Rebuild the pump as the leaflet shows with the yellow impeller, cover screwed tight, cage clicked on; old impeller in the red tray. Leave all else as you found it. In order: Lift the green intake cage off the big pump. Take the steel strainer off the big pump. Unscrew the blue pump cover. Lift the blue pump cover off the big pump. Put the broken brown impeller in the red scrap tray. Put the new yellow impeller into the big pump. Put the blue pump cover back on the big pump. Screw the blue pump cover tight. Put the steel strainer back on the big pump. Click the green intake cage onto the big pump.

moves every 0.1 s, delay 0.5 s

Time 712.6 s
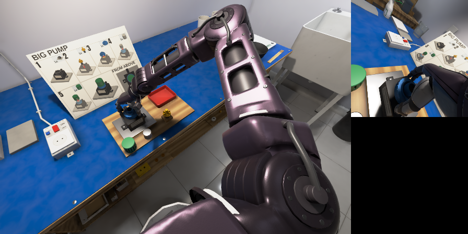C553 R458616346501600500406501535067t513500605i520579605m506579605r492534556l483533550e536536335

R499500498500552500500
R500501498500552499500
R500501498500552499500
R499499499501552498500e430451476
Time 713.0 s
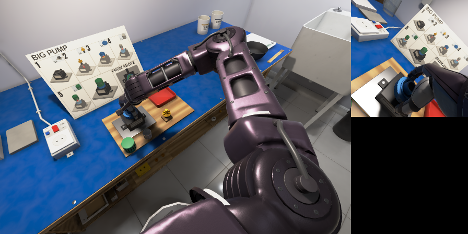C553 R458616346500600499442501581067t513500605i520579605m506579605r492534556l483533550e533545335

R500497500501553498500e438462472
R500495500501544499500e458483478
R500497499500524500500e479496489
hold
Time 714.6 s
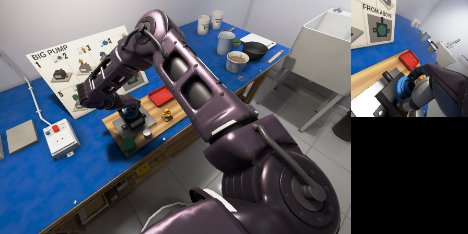C553 R458616346500600500565500576054t513507605i520574605m506573605r492533555l482533550e497533324

R500498500500460500500t504542485i499477496m500477494r500500498
R500498499500449500500t503536489i499480498m501480496r500500498l500500498
R500498499500446500500t502528493i500485499m501485497r500500498l500500498e545502518
R499498498500445500500t501520496i499490499m501490498r500500498e558517522
R499498499500446501500t501514498i500492500m500492499r500500498l500500498e563527519
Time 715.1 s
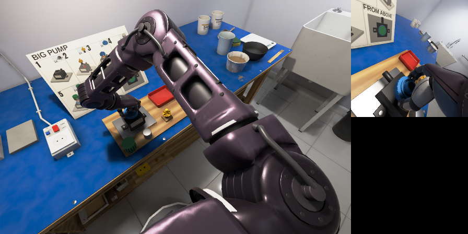C553 R458616346500600500562500578049t513511604i519572605m504572605r492533553l482533548e499532325

R499498499500446501500t502511499i499494500m500494499r499500498e558525512
R499497499501446501500t502509500i500496500m500495499r499501498l500501499e550519506
R499497498500449500500t502511499
R500498497500452500500t503520498i500492500m500491499r500502500
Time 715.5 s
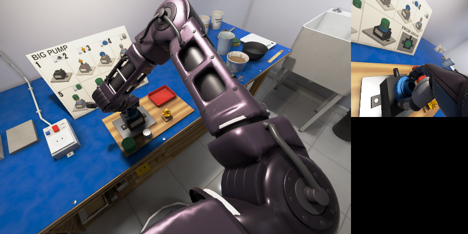C553 R458616346501600499484501599050t512510605i520572605m505572605r492533550l482533545e516532332

R499498497500459501500t503532493i499485499m500485497l500501500
R499497498500469501500t505545484i498477496m500477493e493481497
R498497499500476501500t506545483r500501499e499500500
R498497499501478501500t506543485m500478494l500501499
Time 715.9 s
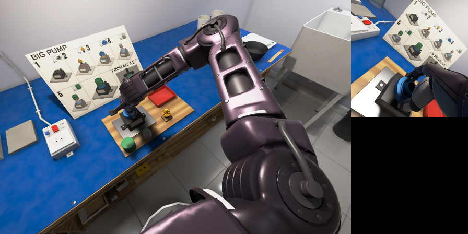C553 R458616346501600499420501560051t512508605i520572605m505572605r491534548l482534544e535539335

R498497498500478501500t505539488i499482497m500482495e515531503
R498497498500472500500t502531492i499486498m501486496
R499497498500464500500t501524496i500490500m501491498r500501499
R499496498500457500500t499518498i500493500m501493499
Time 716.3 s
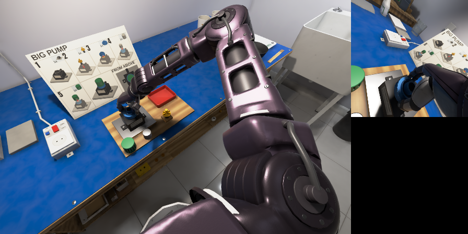C553 R458616346501600500401501516049t512509605i519571605m504570605r492535548l482535544e535534334

R499496497499451501500t499514498i500495500m501495499
R499496497499452501500t498510499i499496500m501496499
R499498497499470500500
R500500497499488499500t499519498i499493500m500492499r500499501l500499501
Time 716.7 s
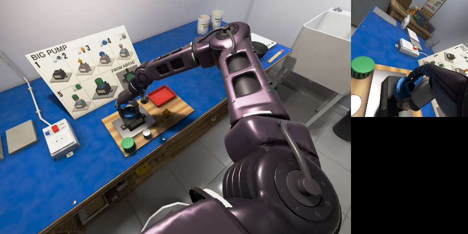C553 R457616346501600500401501483050t514509605i519571605m505570605r492536547l482535543e537547335

Rt501531493i499487499m500487497
Rt503545485i499479497m499479495
Rt504546483i498478496m499478493
R499492497t504543485m499479494l501500499e502492500
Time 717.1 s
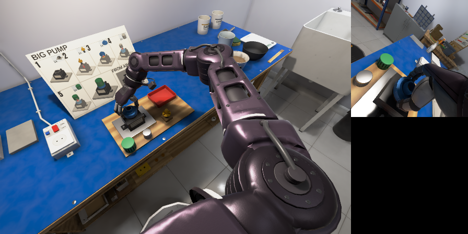C553 R457614347500600500433500426052t513508605i520572605m506571605r492537547l482535543e527555334

R499480497501500500500t503538488i498481497m500482495r500501499
R507476501501504500500t502530493i499486499m500486497l500501499
R521482506500511500500t501522496i499490499m501490498
R531491511499517500500t501517498i499492500m500492499
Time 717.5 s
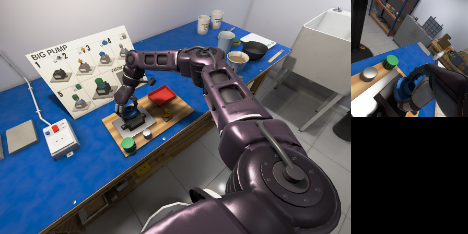C553 R458615346500600499435500424049t512509605i520571606m505571605r492536548l481535544e526555334

R534498512499519500500t501513499i499494500m500494499
R534502512500519500500t500510499i499495500m500495499e539495497
R535503512500520500500t501512499m500494499
R535502512500520500500t501520497i499491499m500491498r500499501l501499501
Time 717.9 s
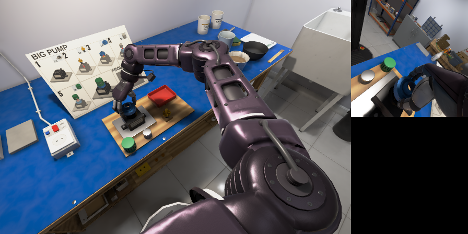C553 R460607347500600501432500427050t512509605i520572605m505571605r492536547l482535543e533549336

R535502513500520500500t502532493i499484499m500484497
R535502513500519500500t504543486i499478497m500479495
R535503512500519499500t504542486i499479497
R535503512500520499500t504540487i498480497m500480495r499501499
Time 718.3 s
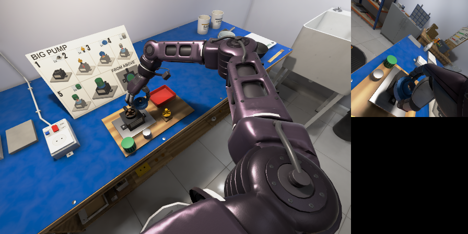C553 R475607353500600500412500452051t512508605i519572605m505572605r492537547l481535543e549547334

R534503513500520500500t503536490i498482498m500482496l500501499e529498486
R533504512501520500500t503530493i498485498m500485497e527497486
R531506511501520500500t502522496i499489499m500489498e524498486
R527509510500519500500t502517498i499492500m500492499
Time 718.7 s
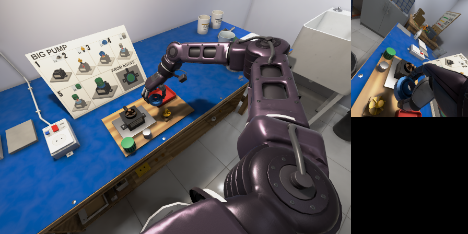C553 R488608359500600500403500475049t512510605i520571605m505571605r492536548l482534543e564547330

R524512509500519500500t501512499i499494500m500494499
R519518507500520500500t501510499i499495500m500495499
R513524504500520500500t500512499m500494499
R507528502501519500500t501521497i499490500m500490499r500499501l500499501
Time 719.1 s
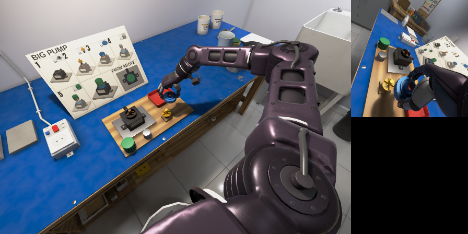C553 R504611365500600500400500508050t513509605i520572605m506571605r491536547l482535543e575547324

R503530500501517500500t502533492i499484498m500484497
R500525499500514500500t504543486i498478497m499479495
R499518499500510500500
R499510499500506500500t504540487i498480497m500480495r500501499
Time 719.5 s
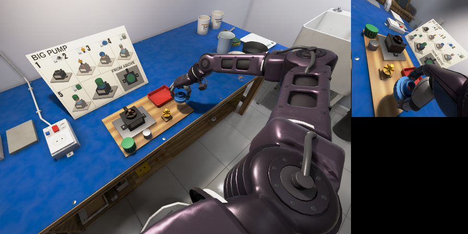C553 R512617368500600500405500533051t513508605i520572605m506572605r491536547l482535543e580549321

Rt503536490i499482498m500482496l500501499
Rt502529494i499485499m501486497
Rt501521496i499489499m500489498
Rt501516498i499492500m500492499
